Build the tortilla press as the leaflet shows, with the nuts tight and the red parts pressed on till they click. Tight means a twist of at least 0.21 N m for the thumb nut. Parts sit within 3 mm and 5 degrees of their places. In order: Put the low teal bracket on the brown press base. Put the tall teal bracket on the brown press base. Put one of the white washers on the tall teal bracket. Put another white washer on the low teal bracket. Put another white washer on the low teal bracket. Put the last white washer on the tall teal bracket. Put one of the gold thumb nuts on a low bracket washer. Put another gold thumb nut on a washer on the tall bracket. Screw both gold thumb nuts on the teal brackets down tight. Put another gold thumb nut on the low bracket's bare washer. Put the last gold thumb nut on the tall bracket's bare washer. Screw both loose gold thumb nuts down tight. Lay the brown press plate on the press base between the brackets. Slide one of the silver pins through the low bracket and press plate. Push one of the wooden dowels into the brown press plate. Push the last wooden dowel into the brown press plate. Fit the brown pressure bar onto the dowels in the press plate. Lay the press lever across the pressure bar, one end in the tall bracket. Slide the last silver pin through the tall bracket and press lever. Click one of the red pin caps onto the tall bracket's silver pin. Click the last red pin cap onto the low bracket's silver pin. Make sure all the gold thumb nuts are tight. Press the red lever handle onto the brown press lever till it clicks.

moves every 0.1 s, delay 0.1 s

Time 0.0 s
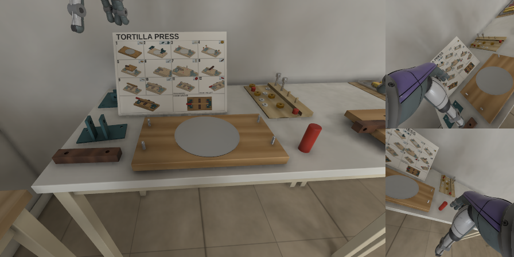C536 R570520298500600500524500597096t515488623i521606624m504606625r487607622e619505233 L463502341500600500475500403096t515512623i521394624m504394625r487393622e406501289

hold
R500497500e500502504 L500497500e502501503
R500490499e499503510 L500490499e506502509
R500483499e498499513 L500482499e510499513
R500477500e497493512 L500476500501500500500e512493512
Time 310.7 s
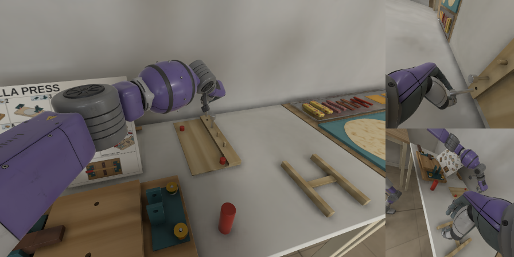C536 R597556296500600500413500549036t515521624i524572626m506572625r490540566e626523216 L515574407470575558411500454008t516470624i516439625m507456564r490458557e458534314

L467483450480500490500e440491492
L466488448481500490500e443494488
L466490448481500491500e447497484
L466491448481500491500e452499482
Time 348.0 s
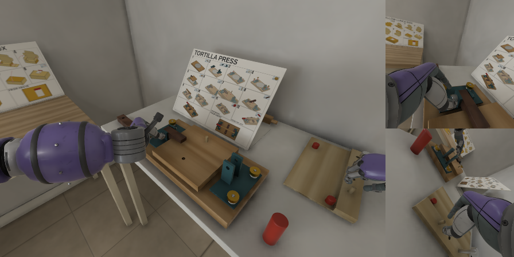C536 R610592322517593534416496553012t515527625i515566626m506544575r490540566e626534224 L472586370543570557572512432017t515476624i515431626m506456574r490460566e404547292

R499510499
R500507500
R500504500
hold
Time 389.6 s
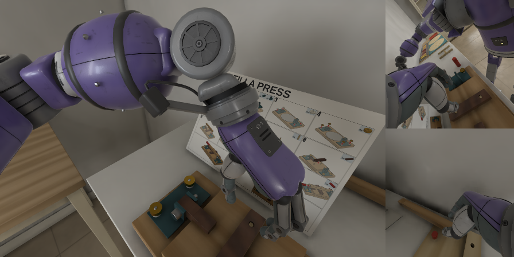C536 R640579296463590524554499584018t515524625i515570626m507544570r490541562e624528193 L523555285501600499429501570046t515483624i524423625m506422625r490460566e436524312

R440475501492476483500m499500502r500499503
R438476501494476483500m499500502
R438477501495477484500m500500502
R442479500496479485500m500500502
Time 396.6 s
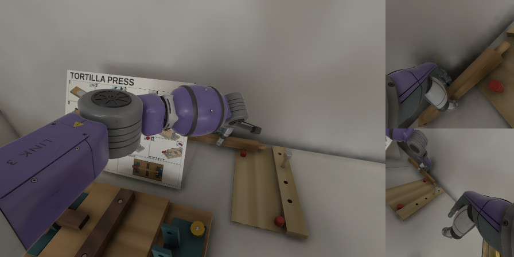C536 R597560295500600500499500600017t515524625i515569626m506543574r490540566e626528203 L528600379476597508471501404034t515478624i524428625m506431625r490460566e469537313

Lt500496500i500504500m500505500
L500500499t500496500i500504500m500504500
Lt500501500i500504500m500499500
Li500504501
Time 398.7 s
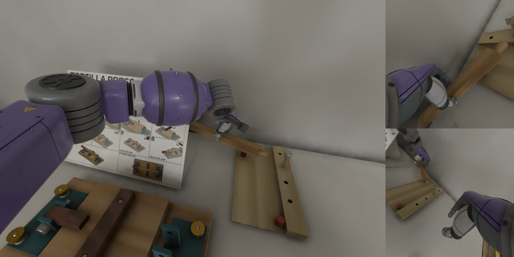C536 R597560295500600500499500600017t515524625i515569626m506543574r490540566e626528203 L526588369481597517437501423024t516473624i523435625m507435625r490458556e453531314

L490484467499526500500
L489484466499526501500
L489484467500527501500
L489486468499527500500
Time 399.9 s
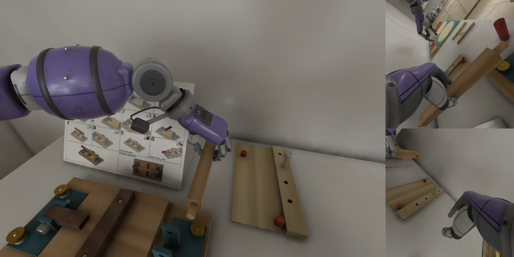C536 R597560295500600500499500600017t515524625i515569626m506543574r490540566e626528203 L512571328509596526405500531023t515473624i523435625m507435625r490457555e416524304

L485491473499527500500
L484492475499528500500
L484493476500527501500i500505499m499508497e497500498
L484493476500527501500e499497499
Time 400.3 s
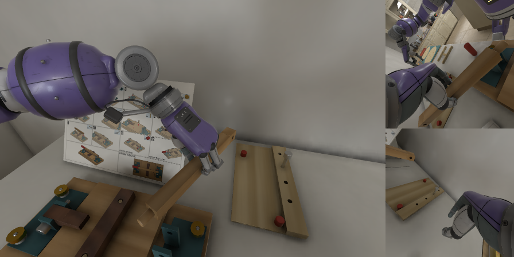C536 R597560295500600500499500600017t515524625i515569626m506543574r490540566e626528203 L505567317518596520425500566023t515473624i524435625m507435625r490457555e412527302

L484493478499526500500
L483494480499526500500
L482495480499527500500
L482496481500527500500
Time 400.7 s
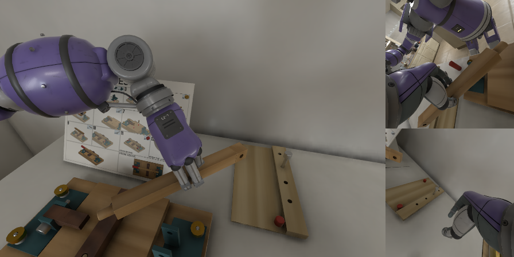C536 R597561295500600500499500600017t515524625i515569626m506543574r490540566e626528203 L498564307525596512456500590023t515473624i524434625m506435625r490457555e411527301

L481496483500527500500e502498501
L479497485499527501500
L477498487499527501500
L475500489500527500500
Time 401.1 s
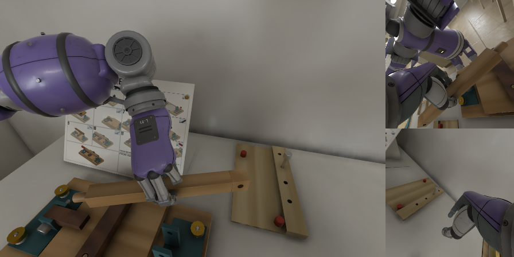C536 R597561295500600500499500600017t515524625i515569626m506543574r490540566e626528203 L490563299528596502495500600023t515473624i524434625m506435625r490457555e411527301

L471503492500523500500
L464506494500516501500
L459509498500508501500e476501481
L456513502e471501475
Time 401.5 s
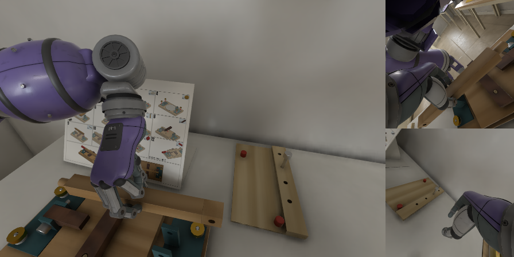C536 R597561295500600500499500600017t515524625i515569626m506543574r490540566e626528203 L476565296527596494524499597023t515473624i524434625m506435625r490457555e407529298

L461513500
L468510493
L478507492500501501500
L491503496
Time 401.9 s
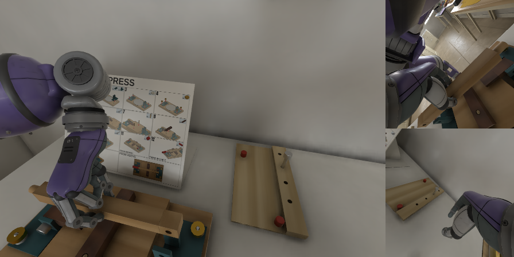C536 R597561295500600500499500600017t515524625i515569626m506543574r490540566e626528203 L460570294527596493525500597023t515473624i524434625m506435625r490457555e396530287

L499500499
hold
hold
L500502500507501499500
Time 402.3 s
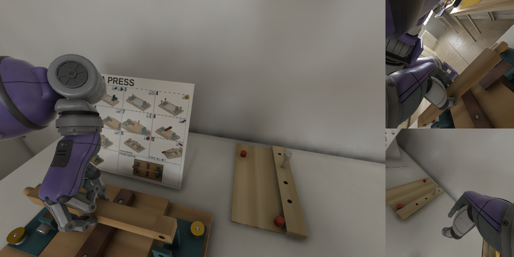C536 R597561295500600500499500600017t515524625i515569626m506543574r490540566e626528203 L459570293526596493526500597023t515473624i524434625m506435625r490457555e394530285

L500505499514502498500
L500506498516501497500
L499506498515500496500
L499506498514500496500
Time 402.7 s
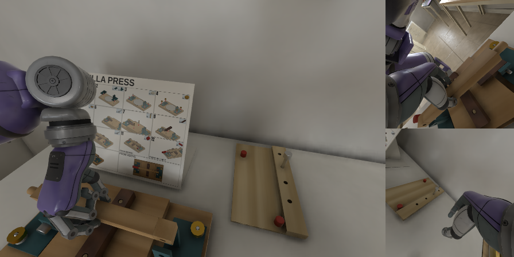C536 R597561295500600500499500600017t515524625i515569626m506543574r490540566e626528203 L459573294530595511527480594023t515473624i524434625m506435625r490457555e391529282

L499505497513500496500
L499503496508500497500
L498501494
L498501494
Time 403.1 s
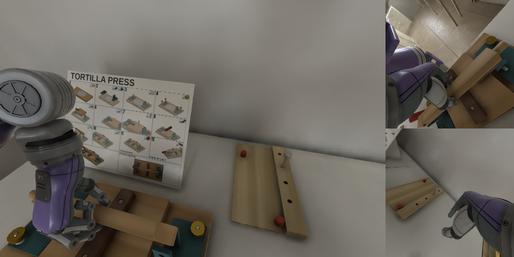C536 R597561295500600500499500600017t515524625i515569626m506543574r490540566e626528204 L459575293534591525526465590023t515473624i524434625m506435625r490457555e387529275

L499500495498500501500
L500500498493500502500
L501500502487500504500
L501501505484500504500
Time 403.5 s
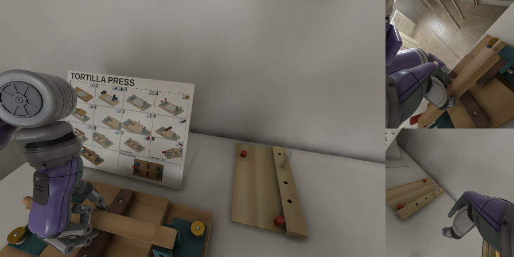C536 R597561295500600500499500600017t515524625i515569626m506543574r490540566e626528204 L458575291532593519526472592023t516473624i524434625m506435625r490457555e387529275

L501502505484500504500
L501503504486500504500
L501504504488500504500e511501515
L501506504493500502500
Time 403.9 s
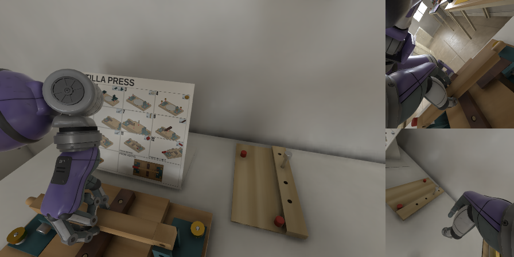C536 R597561295500600500499500600017t515524625i515569626m506543574r490540566e626528203 L459576292527596497527495596023t516473624i524434625m506435625r490457555e392532283

L501507504
hold
L500501500
hold
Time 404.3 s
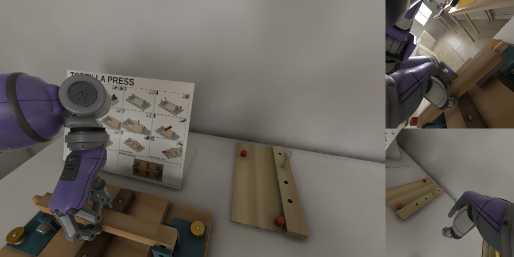C536 R597560295500600500499500600017t515524625i515569626m506543574r490540566e626528203 L459578293526596493527500596023t516473624i524434625m506435625r490457555e394532285

hold
hold
hold
hold
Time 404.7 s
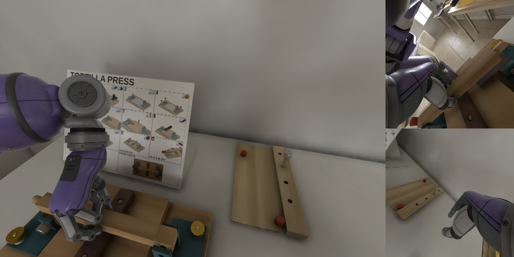C536 R597560295500600500499500600017t515524625i515569626m506543574r490540566e626528203 L459578293526596493527499596023t516473624i524434625m506435625r490457555e394532285

hold
hold
L500504501
L501508501
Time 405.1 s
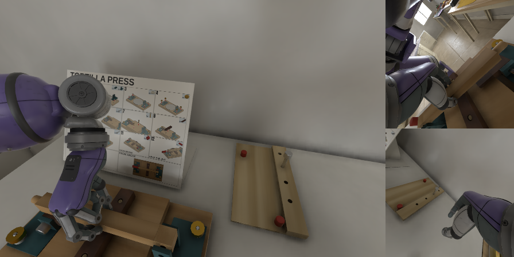C536 R597560295500600500499500600017t515524625i515569626m506543574r490540566e626528203 L459578293526596494527499596023t516473624i524434625m506435625r490457555e394532285

L501508501
L500505500
L500502500
hold
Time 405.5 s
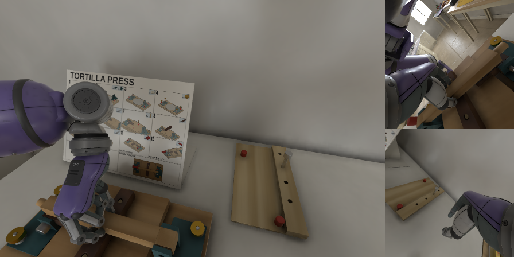C536 R597560295500600500499500600017t515524625i515569626m506543574r490540566e626528203 L459581293526596493527499596023t515473624i524434625m506435625r490457555e394533285

hold
hold
L500500500t500493498i499503499m500505498
Lt501500500i500501500m500501500
Lt500501500i500499500m500499500
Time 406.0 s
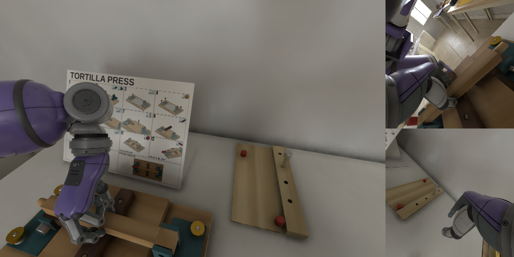C536 R597560295500600500499500600017t515524625i515569626m506543574r490540566e626528203 L459581294526596493527499596024t515474624i524434625m506435625r490457555e394533285

Lt500501500i500498500m500498500
Lt500501500i500497500m500497500
Lt500502500i500497500m500497500
Lt500504500i500495500m500495500r500501504
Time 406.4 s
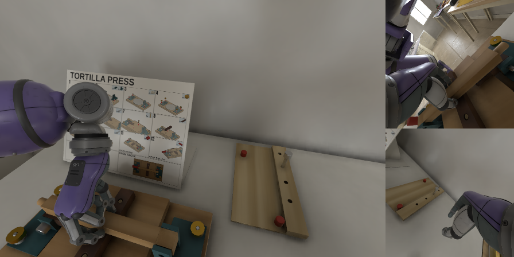C536 R597560295500600500499500600017t515524625i515569626m506543574r490540566e626528203 L459581294526596493527499596029t516476624i524432625m506432625r490457555e394533285

Lr500503506
Lm500497500r500502508
hold
Lr500500504
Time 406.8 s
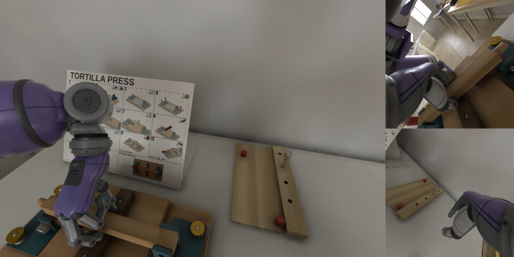C536 R597560295500600500499500600017t515524625i515569626m506543574r490540566e626528203 L459581294526596493527499596037t515479624i524428625m506428625r490460563e394533285

hold
Lr500500502
hold
hold
Lt500502500i500497500m500497500
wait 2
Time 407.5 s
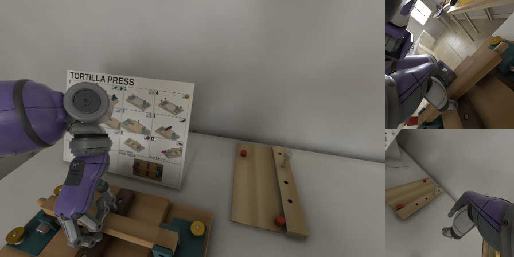C536 R597560295500600500499500600017t515524625i515569626m506543574r490540566e626528203 L459581294526596493527499596040t515481624i524425625m506425625r490460566e394533285

hold
L500497500
L500491500
L500487500
L500486500
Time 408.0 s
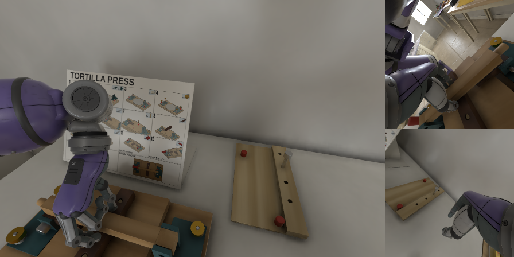C536 R597560295500600500499500600017t515524625i515569626m506543574r490540566e626528203 L459580294526596493527499596042t515481624i524425625m506425625r490460566e394532285

L500489500
L500495500
hold
hold
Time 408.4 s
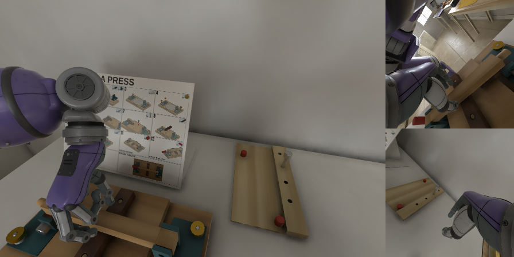C536 R597560295500600500499500600017t515524625i515569626m506543574r490540566e626528203 L459575294526596494527499596042t515481624i524425625m506425625r490460566e394531285

hold
Lt500504500i499496501m500504498
Lt500513502i497486502m499519487
Lt500523500i495477500m499527471
Lt500526498i493476497m500526456
Lt500519497i494484497m501514467
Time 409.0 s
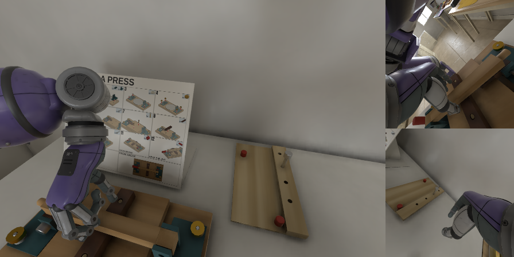C536 R597560295500600500499500600017t515524625i515569626m506543574r490540566e626528203 L459575294526596493527499596056t515498626i520406627m505448604r490460566e394531285

Li496492498
Lm501501494
Lm500499495
L502499500t500497501i500503501
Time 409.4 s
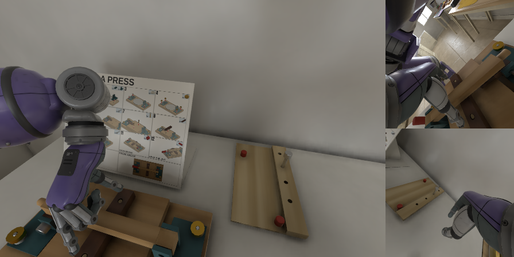C536 R597560295500600500499500600017t515524625i515569626m506543574r490540566e626528203 L459575294526596493527499596072t515512623i515394624m506457577r490460566e394531285

L513496503499496499500t500492502i500508502
L527492507499491497500t500489501i500512501
L539482506499486495500t500488500i500511500
L547473503499482493500t500490500e515492515
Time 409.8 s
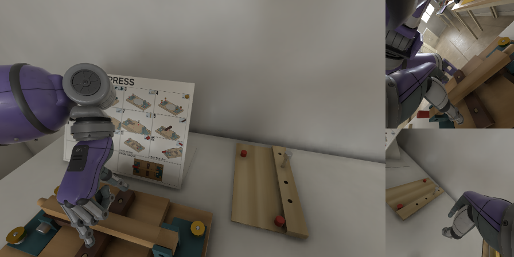C536 R597560295500600500499500600017t515524625i515569626m506543574r490540566e626528203 L465573295528596494521500598060t515505625i515404627m506456574r490460566e397531289

L550468502500479492500t500489500i500507499e514488513
L552467502500478491500t500487500i500511500
L554469505501476490500t500489500i500513500
L555474508502475490500t500490500i500512500
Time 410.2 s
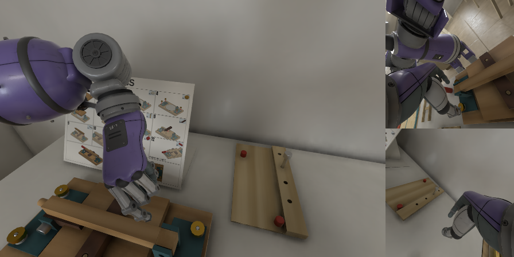C536 R597561295500600500499500600017t515524625i515569626m506543574r490540566e626528204 L487561297538592504492499600041t515491625i515415625m506456574r490460566e404528295

L557480513503475490500t500498500i500504500e517490513
L559486518504474490500t501483497i502517497m500500498r500500498e523489515
L558494523505475490500t500499500i500503500m500501500r500501500e525492515
L557501527505476491500t500498500m500500501r500500501e527492515
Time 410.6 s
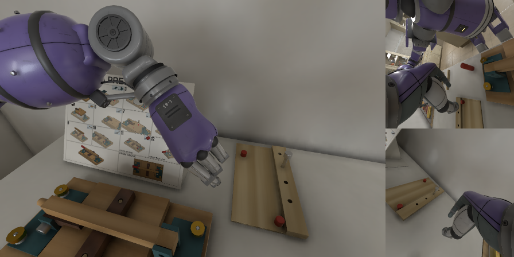C536 R597560295500600500499500600017t515524625i515569626m506543574r490540566e626528203 L512551303545586523455499590024t515481624i516427625m506456574r490460566e412523302

L554509530505478492500r500500501e531493515
L552514532506479493500
L551519534507480494500
L550522535507481495500
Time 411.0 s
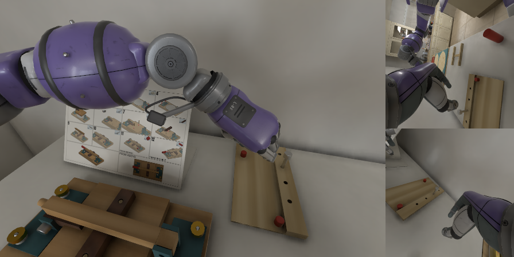C536 R597561295500600500499500600017t515524625i515569626m506543574r490540566e626528203 L536554317542579544428500570022t515479624i516428625m506456574r490460566e427521309

L548526535507482495500
L545528535506483496500
L545531534506484497500
L543530531506486497500
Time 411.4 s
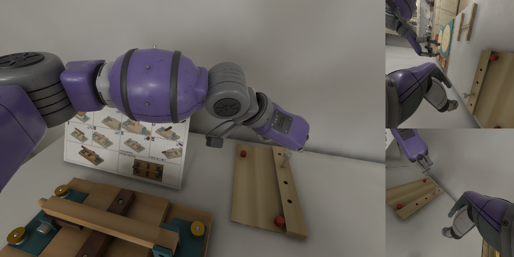C536 R597561295500600500499500600017t515524625i515569626m506543574r490540566e626528204 L556565332533573560412500548022t515479624i516428625m506456574r490460566e446524314

L536525525505489498500
L528520518504491499500
L515511510503495499500
hold
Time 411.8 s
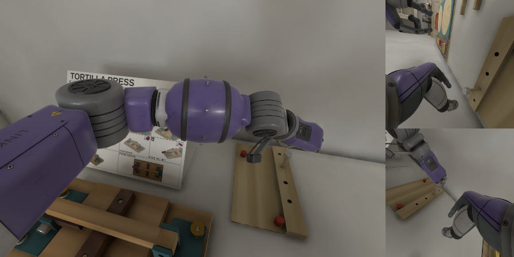C536 R597561295500600500499500600017t515524625i515569626m506543574r490540566e626528203 L572575343523568569405500532022t515479624i516428625m506456574r490460566e465534314

hold
hold
L500501500
hold
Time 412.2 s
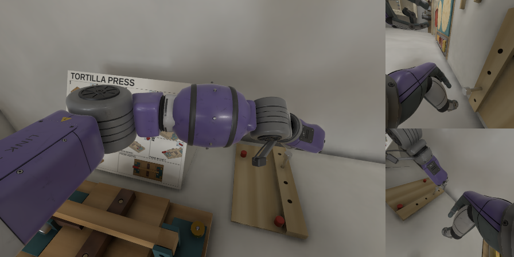C536 R597561295500600500499500600017t515524625i515569626m506543574r490540566e626528203 L573576344523567571405500531022t515479624i516428625m506456574r490460566e466535313

L500504500
L500511500501500500500
L500517500
L499518500
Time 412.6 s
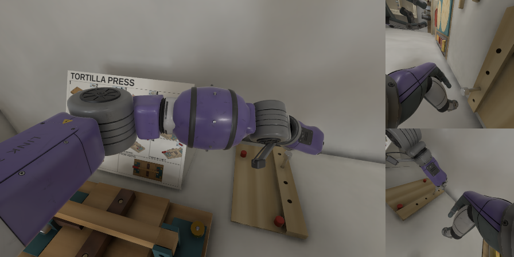C536 R597561295500600500499500600017t515524625i515569626m506543574r490540566e626528203 L573578344523567571405500531022t515479624i516428625m506456574r490460566e466537313

L499515501
L499513501e499507499
L500511500e500506499
L500509500e501503500
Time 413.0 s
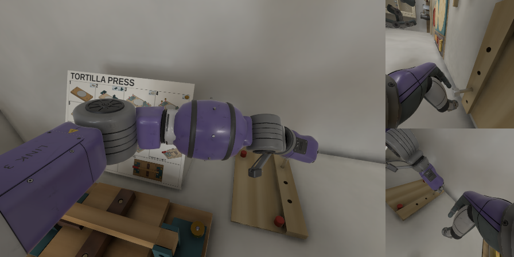C536 R597561295500600500499500600017t515524625i515569626m506543574r490540566e626528203 L573585345523566571405499531022t515479624i516428625m506456574r490460566e466541313

L500506500
hold
hold
hold
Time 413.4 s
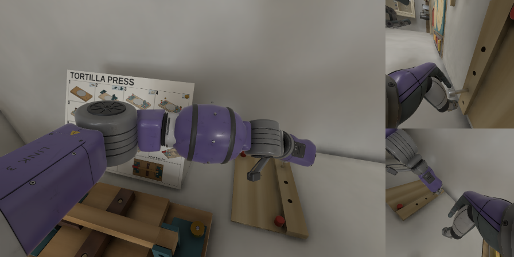C536 R597560295500600500499500600017t515524625i515569626m506543574r490540566e626528203 L573587344523566571405500531022t515479624i516428625m506456574r490460566e466542312

Lt500497500i500502500
Lt500495500i500505500
hold
Lt500496500i500505500
Lt500496500i500505500
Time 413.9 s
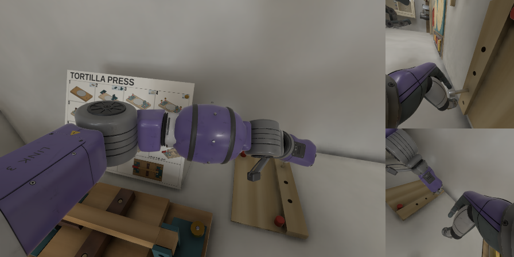C536 R597560295500600500499500600017t515524625i515569626m506543574r490540566e626528203 L573587344523566571405499531015t515474624i516432625m506456574r490460566e466542312

Li500505500
Lt500496500i500505500
Lt500496500i500505500
Lt500498499i500503499
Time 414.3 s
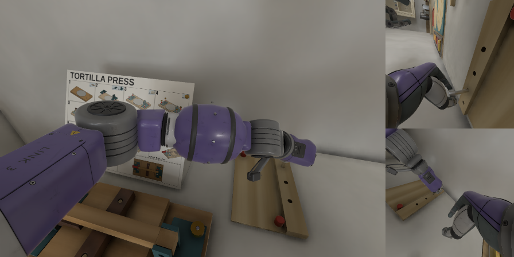C536 R597560295500600500499500600017t515524625i515569626m506543574r490540566e626528203 L573587344523566571405499531010t515471624i516437626m506456574r490460566e466542312

Lt500492498i501509497m500500498r500500498
Lt501485495i502515494m500500497r500500497
Lt501483495i502516494r500500497
Lt501483495i503516495m500500497r500500497
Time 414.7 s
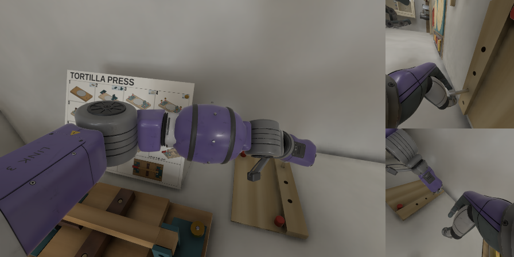C536 R597560295500600500499500600017t515524625i515569626m506543574r490540566e626528203 L573587344523566571405499531008t516470624i515439625m506456572r490460564e466542312

Lm500500497r500500497
Lm500500497r500500497
Li502516494m500500497r500500497
hold
Lm500500497r500499497
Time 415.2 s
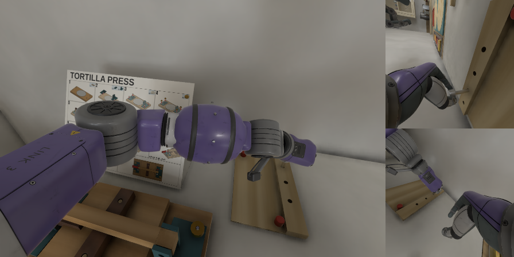C536 R597560295500600500499500600017t515524625i515569626m506543574r490540566e626528203 L573587344523566571405500531008t516470624i516438625m506456569r490460560e466542312

hold
L500497500m500500497
L500492500m500500497r500499499
L500487500
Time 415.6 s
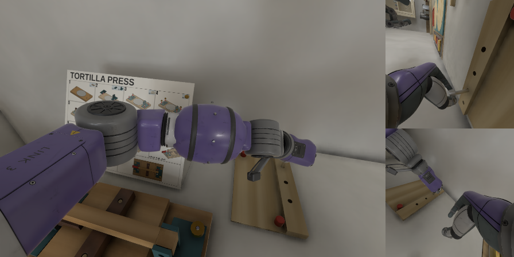C536 R597560295500600500499500600017t515524625i515569626m506543574r490540566e626528203 L573587344523566571405499531008t516470624i515439625m506456566r490459557e466542312

L500484500
L500479499m500499499r500499499
L500472500
L500470500
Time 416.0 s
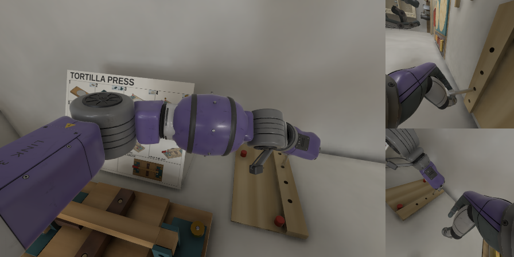C536 R597560295500600500499500600017t515524625i515569626m506543574r490540566e626528203 L573580344523566571405500531008t516470624i515439625m506455563r490458556e466537313

L500472500
L500481500
L500492500
hold
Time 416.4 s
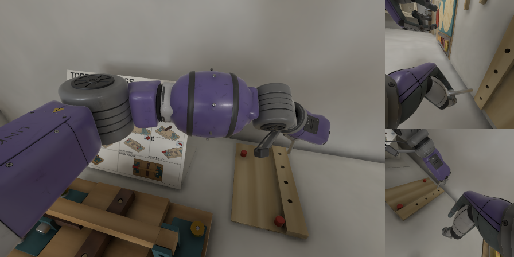C536 R597560295500600500499500600017t515524625i515569626m506543574r490540566e626528203 L573569344523566571405499531009t516470624i515439625m506455563r490457556e466530314

L500500500
hold
B499499503
B496496511
B491491522
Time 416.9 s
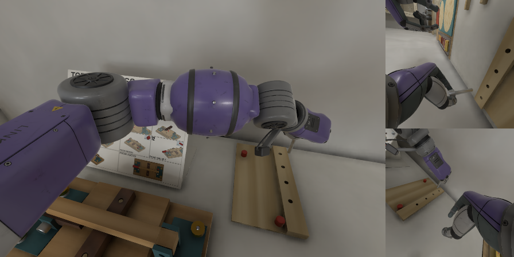C536 R597560295500600500499500600017t515524625i515569626m506543574r490540566e626528203 L573568344523566571405500531009t516470624i515439625m506455563r490457556e466530314

B486485533
B482480543
B478476553
B475473560
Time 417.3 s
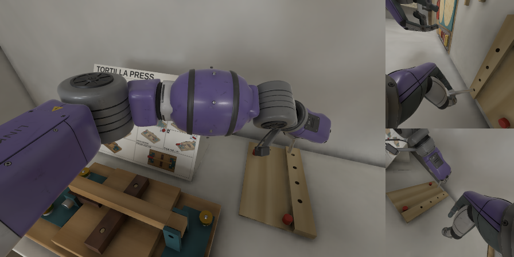C536 R597560295500600500499500600017t515524625i515569626m506543574r490540566e625528202 L573568344523566571405500531009t516470624i515439625m506455563r490457556e467530316

B473470567
B472467572
B471465575
B470464578
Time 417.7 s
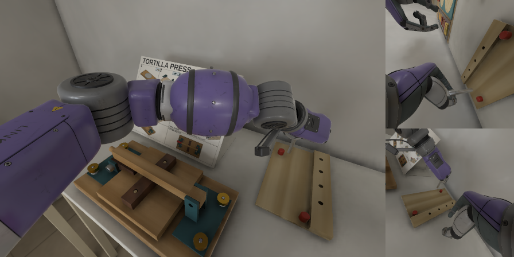C536 R597560295500600500499500600017t515524625i515569626m506543574r490540566e625528202 L573568344523566571405500531009t516470624i515439625m506455563r490457556e468530317

B470465577
B470466575
B471467573
B473469567
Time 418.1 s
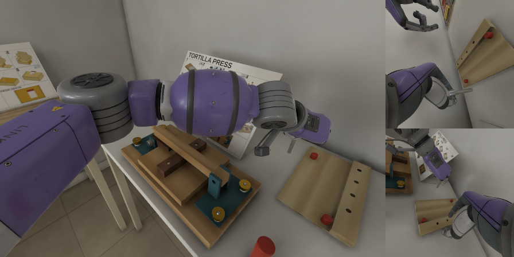C536 R597560295500600500499500600017t515524625i515569626m506543574r490540566e625528202 L573568344523566571405500531009t516470624i515439625m506455563r490457556e467530317

B476473560
B479477552
B483481543
B487485533
